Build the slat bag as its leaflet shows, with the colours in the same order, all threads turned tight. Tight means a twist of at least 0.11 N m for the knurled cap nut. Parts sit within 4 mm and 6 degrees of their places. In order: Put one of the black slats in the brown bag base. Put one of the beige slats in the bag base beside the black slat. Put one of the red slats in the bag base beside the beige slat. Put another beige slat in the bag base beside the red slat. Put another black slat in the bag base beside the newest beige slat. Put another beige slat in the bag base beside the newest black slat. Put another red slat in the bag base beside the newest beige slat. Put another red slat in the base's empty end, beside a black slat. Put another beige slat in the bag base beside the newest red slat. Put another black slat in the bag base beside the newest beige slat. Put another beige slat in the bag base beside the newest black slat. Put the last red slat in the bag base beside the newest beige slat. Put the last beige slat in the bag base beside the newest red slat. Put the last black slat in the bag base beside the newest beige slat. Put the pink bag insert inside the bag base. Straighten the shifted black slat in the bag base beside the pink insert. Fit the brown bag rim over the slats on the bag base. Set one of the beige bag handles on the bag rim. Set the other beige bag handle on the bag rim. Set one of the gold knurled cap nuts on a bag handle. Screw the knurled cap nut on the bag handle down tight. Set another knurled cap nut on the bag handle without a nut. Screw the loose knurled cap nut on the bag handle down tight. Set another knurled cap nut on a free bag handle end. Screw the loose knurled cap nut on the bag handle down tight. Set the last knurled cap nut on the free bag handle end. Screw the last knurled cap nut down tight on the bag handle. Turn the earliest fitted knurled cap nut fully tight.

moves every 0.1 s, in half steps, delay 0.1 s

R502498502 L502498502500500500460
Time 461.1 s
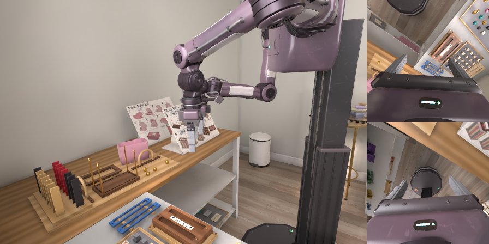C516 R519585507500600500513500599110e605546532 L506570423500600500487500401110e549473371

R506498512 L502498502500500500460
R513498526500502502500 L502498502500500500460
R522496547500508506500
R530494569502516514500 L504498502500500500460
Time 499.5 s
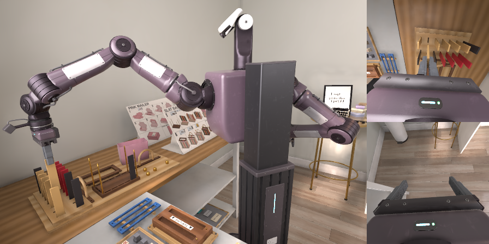C516 R654639576540573555581500441110e663580464 L378579427499600500428500569005e447487462

L572428555
L582448565
L589468571e579462571
L593488573
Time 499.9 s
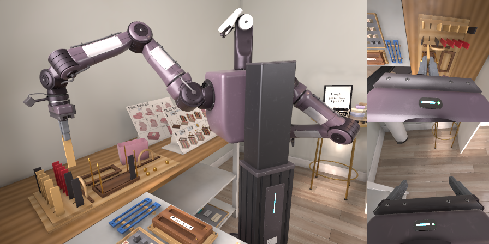C516 R654639576540573555581500441110e664580464 L392562438499600500428500569005e461475475

L595504573
L591522573
L587538569
L578558559
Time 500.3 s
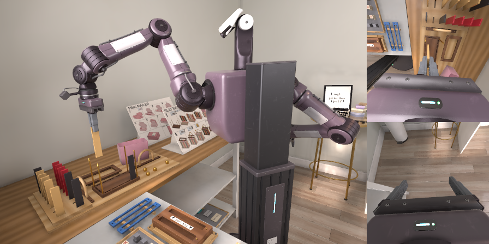C516 R654639576540573555581500441110e664580464 L412563455499600500428500569005e479472492

L566578550
L547596536
L533602523e475530529
L518592511e463528517
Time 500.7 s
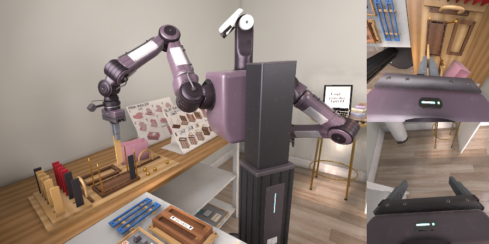C516 R654639576540573555581500441110e664580464 L427579466500600500428500569005e485477504

L508576504e460526509
L504554500
L502532500
L502516500
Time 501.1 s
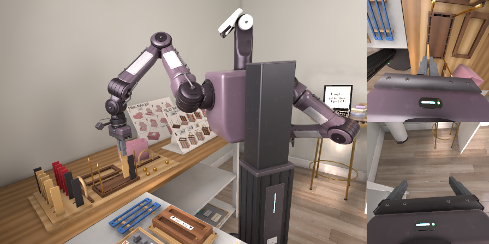C516 R654639576540573555581500441110e664580464 L429597468500600500428500569005e477482506

L500508498
hold
hold
hold
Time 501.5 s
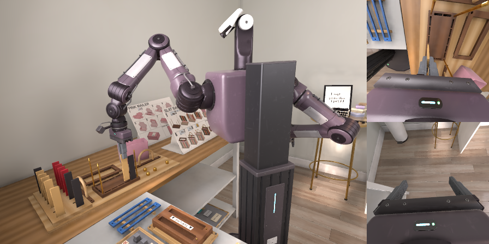C516 R654639576540573555581500441110e664580464 L429599468500600500428500569005e475484507

hold
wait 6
L502504500
L502510500
L502512500
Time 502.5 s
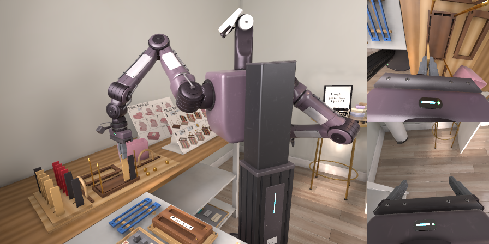C516 R654639576540573555581500441110e664580464 L429600468500600500428500569005e475484507

L500512498
L500512498
L500512498
L500512498
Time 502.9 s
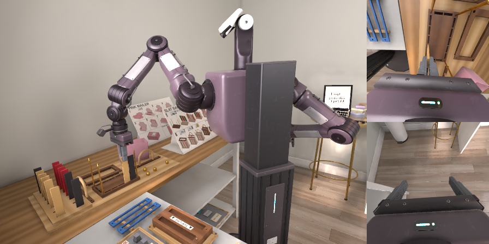C516 R654639576540573555581500441110e664580464 L429603468500600500428500569005e473485507

L500512498
hold
L502502498
hold
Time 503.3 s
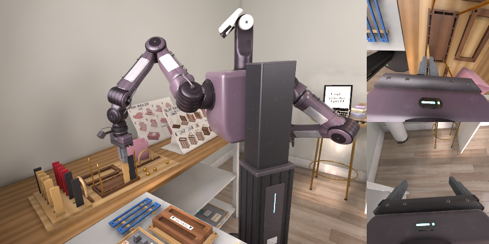C516 R654639576540573555581500441110e664580464 L429605468500600500428500569005e472486507

hold
L500502498500500500510
L500502498500500500507
hold
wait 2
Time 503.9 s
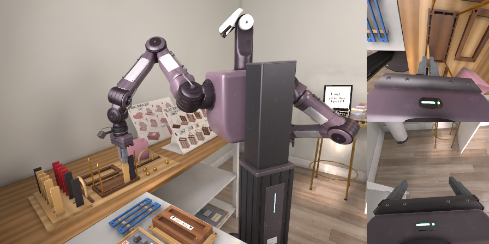C516 R654639576540573555581500441110e664580464 L429605468500600500428500569014e472486507

hold
L502496498
L502482498
L502466498500500500512
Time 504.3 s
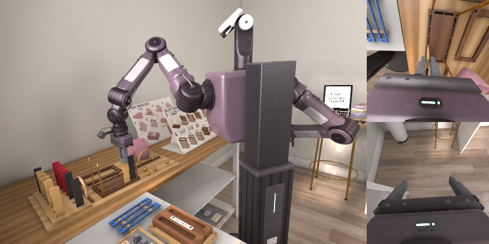C516 R654639576540573555581500441110e664580464 L429604468500600500428500569012e472487507

L500452498
L494446498
L474456489
L447468480
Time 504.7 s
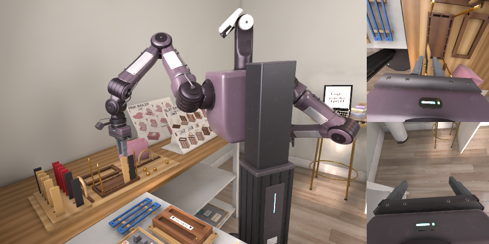C516 R654639576540573555581500441110e664580464 L428594468499600500428500569024e478482507

L419480471
L397486464
L388492460
L386498458e423516431
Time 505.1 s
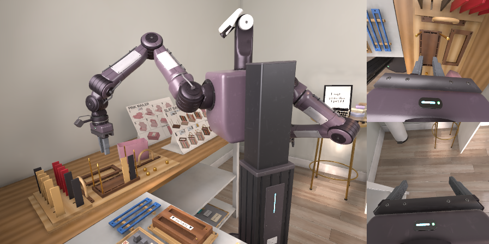C516 R654639576540573555581500441110e664580464 L409590462500600500428500569024e468483500

L384502458
L386504460
L399512466
L415518471
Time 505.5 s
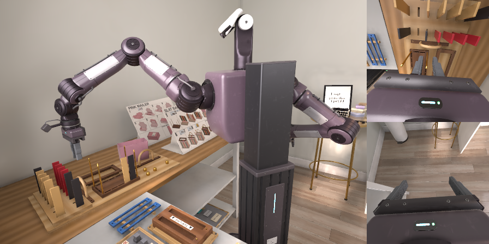C516 R654639576540573555581500441110e663580464 L387590454500600500428500569024e451488483

L441522480
L470524489
L490518496
L498510498
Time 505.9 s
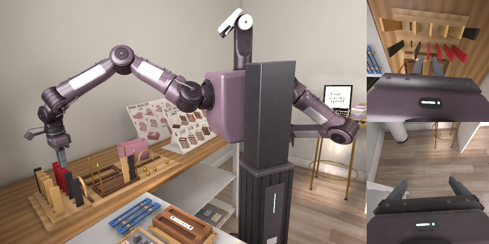C516 R654639576540573555581500441110e663580464 L373596449500600500428500569024e442496473

hold
hold
hold
L504508500
L504518502
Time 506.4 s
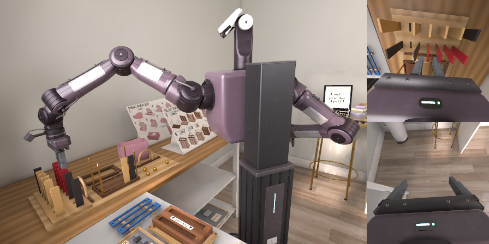C516 R654639576540573555581500441110e663580464 L372597449500600500428500569024e441497473

L504528502
L502530500
L502526498
L502516498
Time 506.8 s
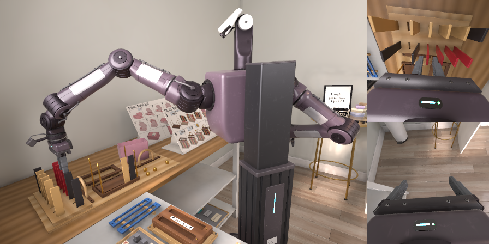C516 R654639576540573555581500441110e664580464 L373603450500600500428500569024e440500473

L504506498
hold
hold
L502498500500500500476
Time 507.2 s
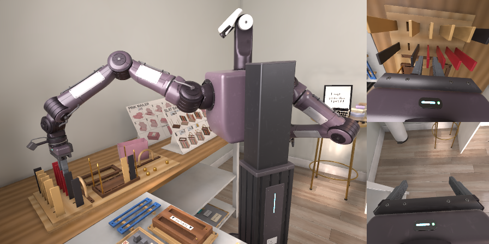C516 R654639576540573555581500441110e663580464 L373606449500600500428500569024e439501474

hold
hold
hold
hold
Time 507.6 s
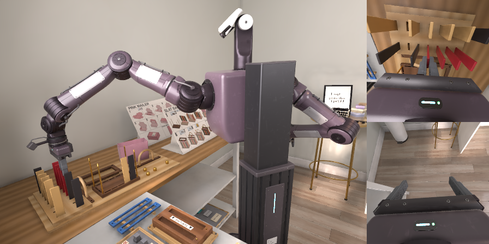C516 R654639576540573555581500441110e663580464 L373606450500600500428500569005e439501474

hold
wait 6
L504484500
L504466500
L504444498
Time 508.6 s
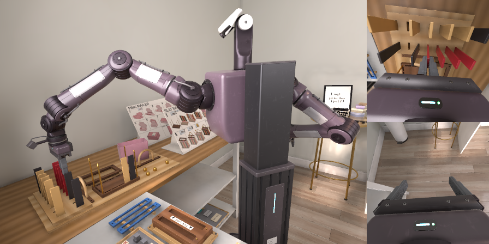C516 R654639576540573555581500441110e663580464 L373604450500600500428500569005e439500474

L504424498
L504400500
L506384500
L516384501
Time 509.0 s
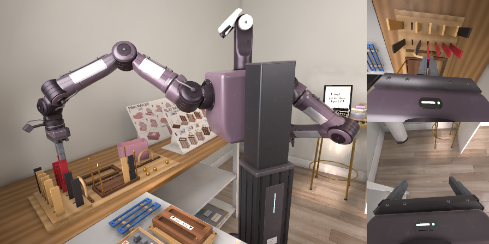C516 R654639576540573555581500441110e663580464 L373585450500600500428500569005e444492473

L532394505
L548414510
L565436514
L583462519
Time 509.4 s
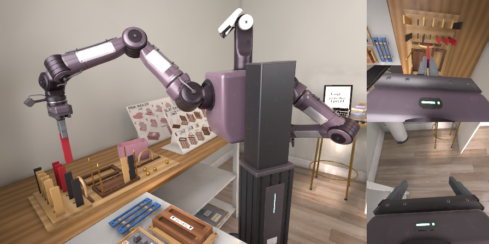C516 R654639576540573555581500441110e664580464 L381565452499600500428500569005e455480474

L599482524
L611504526
L615524526
L605548524
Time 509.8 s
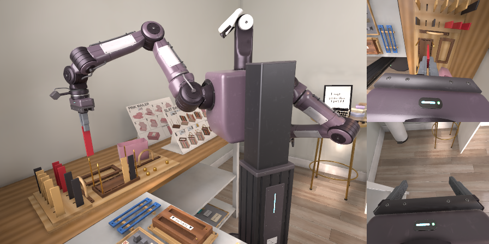C516 R654639576540573555581500441110e664580464 L403563457499600500428500569005e470474487

L591570521
L571594515
L550606510
L530602505
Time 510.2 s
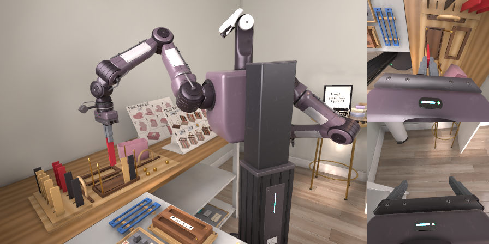C516 R654639576540573555581500441110e664580464 L421580462500600500428500569005e478478502

L516588499
L506562498
L504540500
L502520500
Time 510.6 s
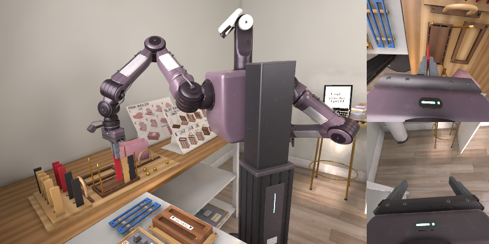C516 R654639576540573555581500441110e664580464 L424597462500600500428500569005e470486505

L502508498
L500502498
hold
hold
hold
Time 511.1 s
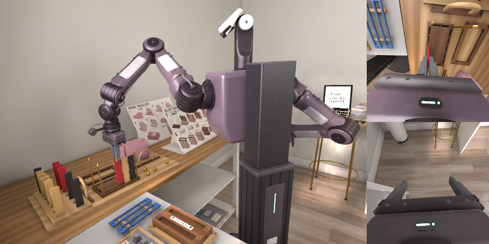C516 R654639576540573555581500441110e664580464 L424599462500600500428500569005e469487506

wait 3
L502500498
hold
L502504500
L502508502
L500512502
L500514500
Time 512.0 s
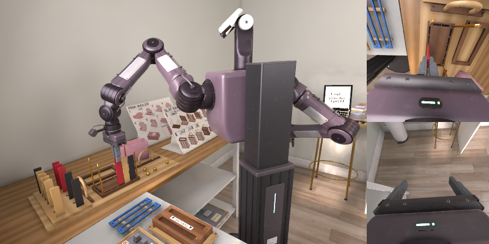C516 R654639576540573555581500441110e664580464 L424600463500600500428500569005e468488506

L500514498
L502512498
L502512498
L502512498
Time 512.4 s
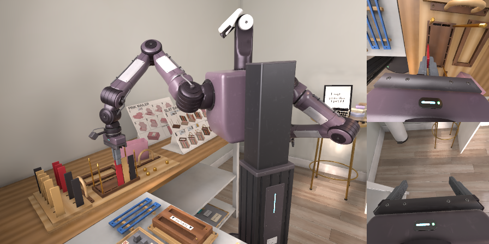C516 R654639576540573555581500441110e664580464 L424604463500600500428500569005e466489506

hold
hold
L500502498500500500510
L500502498500500500507
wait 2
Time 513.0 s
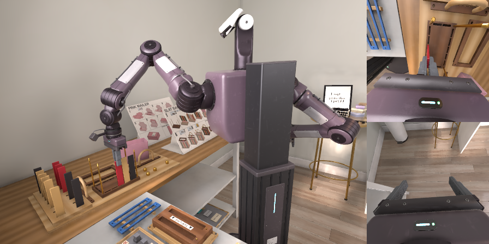C516 R654639576540573555581500441110e664580464 L424605463500600500428500569005e465490506

hold
hold
L502496498
L502484498
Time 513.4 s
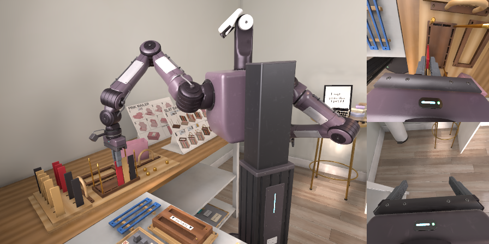C516 R654639576540573555581500441110e664580464 L424605463500600500428500569012e465490506

L502470500500500500512
L500454498e526474495
L498448496
L481454487
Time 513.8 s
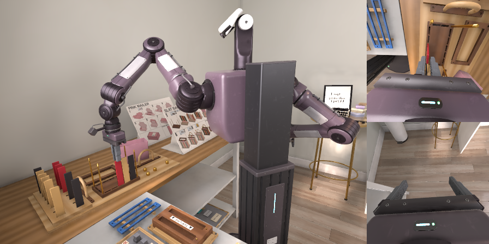C516 R654639576540573555581500441110e664580464 L424598463500600500428500569012e469487506

L461466475
L437478462
L418486451
L408490443
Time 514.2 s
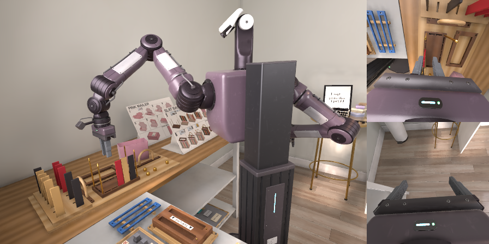C516 R654639576540573555581500441110e664580464 L413591457500600500428500569024e466484501

L404494442
L402496442
L402500442
L404504442
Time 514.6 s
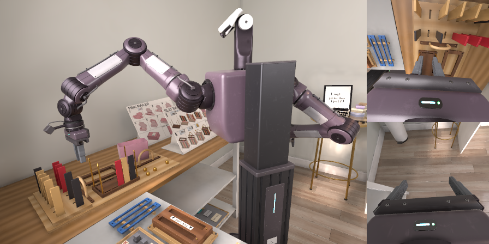C516 R654639576540573555581500441110e663580464 L394590446501600500428501569024e452488485

L406508443
L418512451
L432518460
L457520476
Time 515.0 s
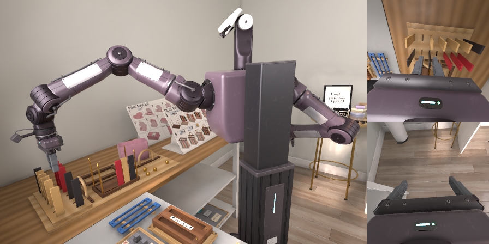C516 R654639575540573555581500441110e663580464 L372593433501600500428501569024e440497466

L478520489
L492514496
L500508498
hold
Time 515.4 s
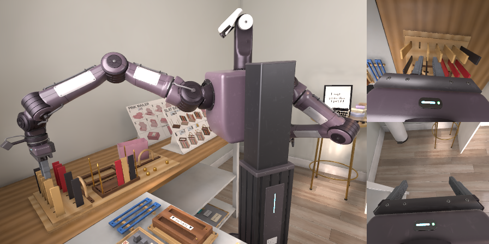C516 R654639576540573555581500441110e663580464 L367597430500600500428500569024e437503459

L504498498502500500500
hold
hold
L502508500
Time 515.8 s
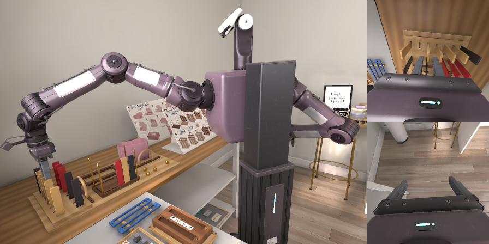C516 R654639576540573555581500441110e663580464 L368597430500600500428500569024e437503459

L502520500
L502530500
L502532500
L504524500
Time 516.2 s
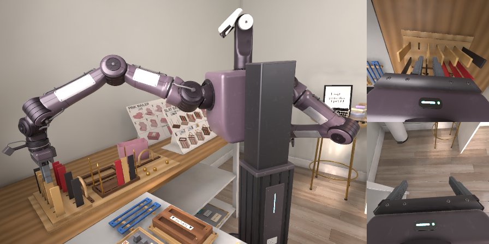C516 R654639576540573555581500441110e663580464 L367602430500600500428500569024e436505459

L504516498
hold
L502500500
L502498500500500500476
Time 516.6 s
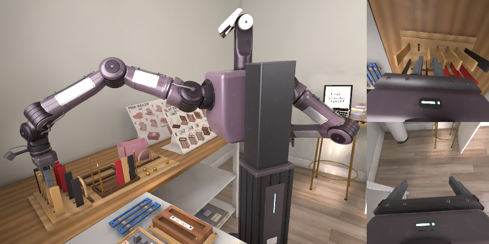C516 R654639576540573555581500441110e663580464 L368606430500600500428500569024e435507459

L502498500
hold
hold
hold
hold
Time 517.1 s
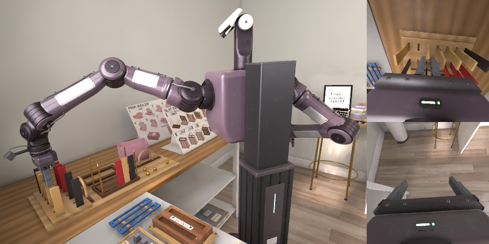C516 R654639576540573555581500441110e663580464 L368606430501600500428500569013e435507459

hold
hold
hold
hold
L502486498
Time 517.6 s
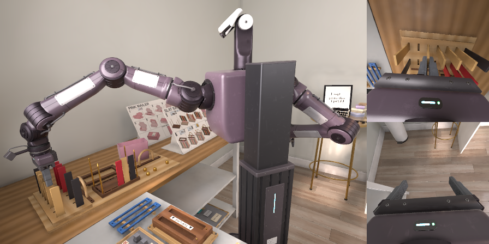C516 R654639576540573555581500441110e663580464 L368606430501600500428500569005e435507459

L502470498
L502450500
L504432500
L504408500
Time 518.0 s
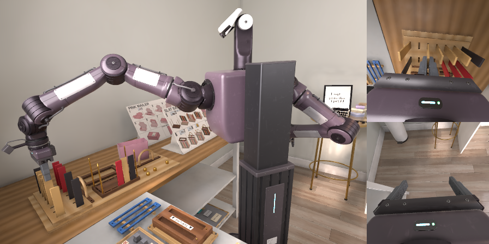C516 R654639576540573555581500441110e663580464 L367598431500600500428500569005e436504459

L506392500
L514392503
L524400509
L541416518
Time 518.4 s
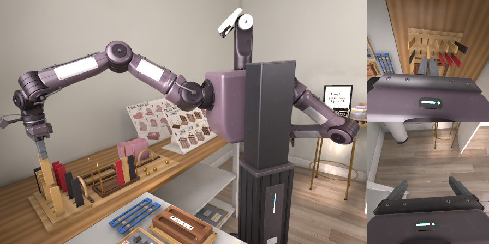C516 R654639576540573555581500441110e663580464 L369576431500600500428500569005e442493458

L557430528
L577448537
L594464547
L604482552
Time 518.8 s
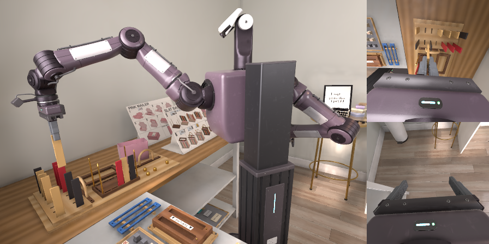C516 R654639576540573555581500441110e664580464 L383562438500600500428500569005e452481468

L606494554
L606500552
L602504548
L586518541
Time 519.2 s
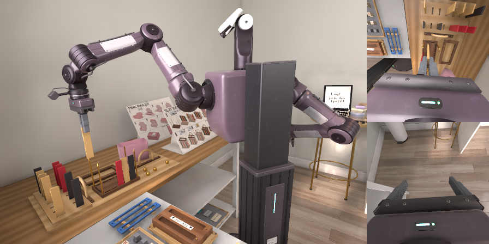C516 R654639576540573555581500441110e664580464 L406561450500600500428500569005e468475488

L565534532
L541558519
L520578507
L506596502
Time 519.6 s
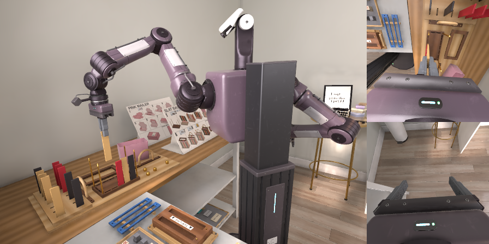C516 R654639576540573555581500441110e664580464 L418571457500600500428500569005e476478500

L502606498
L500596498
L502578498
L502554498
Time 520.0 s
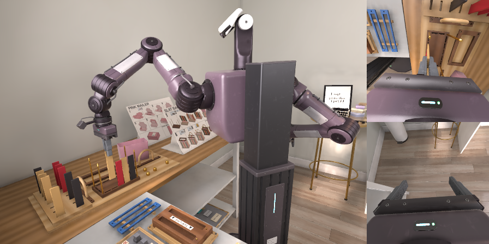C516 R654639576540573555581500441110e664580464 L418592457501600500428500569005e466487503

L502534498
L502516500
L502508498
hold
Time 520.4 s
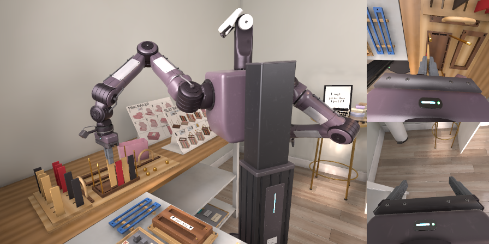C516 R654639576540573555581500441110e664580464 L418599457500600500428500569005e462491503

hold
hold
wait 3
L502504502
L502508504
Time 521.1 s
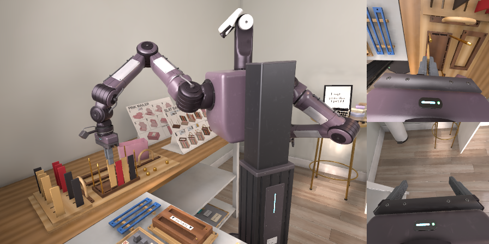C516 R654639576540573555581500441110e664580464 L418600457500600500428500569005e462491503

L502510502
L500512498
L500512498
L502512498
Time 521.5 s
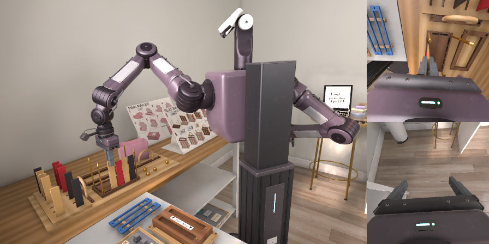C516 R654639576540573555581500441110e664580464 L418602457501600500428500569005e461492504

L502514498
L502512500
L502506500
hold
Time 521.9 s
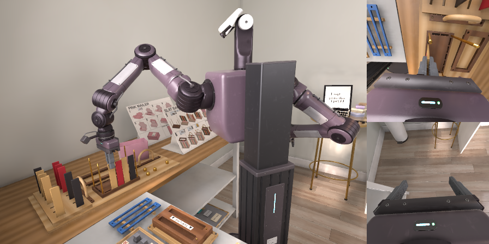C516 R654639576540573555581500441110e664580464 L418605457501600500428500569005e459493503

hold
L500500498
hold
hold
hold
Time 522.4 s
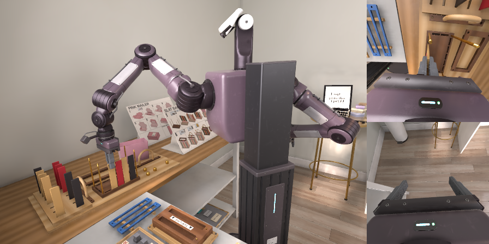C516 R654639576540573555581500441110e664580464 L418605457501600500428500569005e459493503

hold
hold
hold
hold
L500500498500500500510
L500500498500500500507
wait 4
L502494500
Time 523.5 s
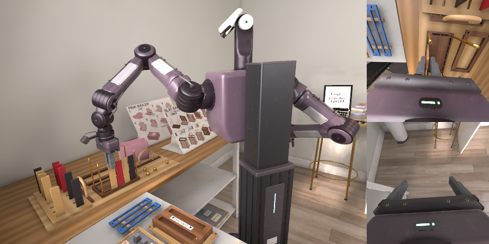C516 R654639576540573555581500441110e664580464 L418605457501600500428500569012e459493503

L502482500
L502468498502500500512
L502454498
L496446496500500500500
